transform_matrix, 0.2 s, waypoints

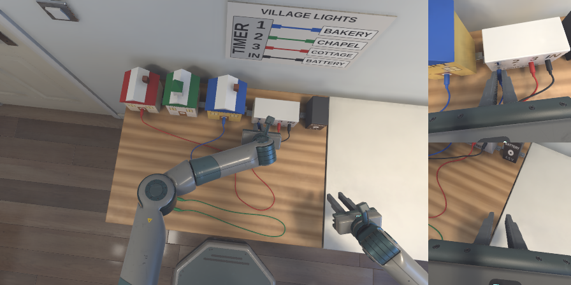R 550 -326 110, 50 14 -86, 26 -97 0, 28. L 789 -47 50, 52 0 -85, 0 -100 0, 11. Base. Camera 487 72 1166, 20 4 -98, 11 -99 -2
right matrix: 0.828 0.258 0.498 0.550 0.219 -0.966 0.137 -0.326 0.516 -0.004 -0.856 0.110; gripper: 0.028
left matrix: 0.852 -0.004 0.524 0.789 -0.004 -1.000 -0.002 -0.047 0.524 0.000 -0.852 0.050; gripper: 0.011
base: 0.000 0.000 0.000

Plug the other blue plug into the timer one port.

right matrix: 0.828 0.258 0.498 0.550 0.219 -0.966 0.137 -0.326 0.516 -0.005 -0.856 0.110
left matrix: 0.842 -0.004 0.540 0.801 -0.005 -1.000 0.000 -0.045 0.540 -0.002 -0.842 0.051; gripper: 0.000
